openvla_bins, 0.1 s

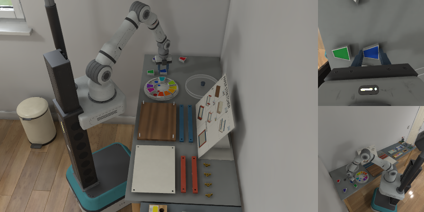R 29 -249 2268, -1 72 70, 98 -12 14, 46. Base. Camera 1414, 1 -72 -69

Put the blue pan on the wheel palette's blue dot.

128 127 127 128 128 128 94 128 128 128
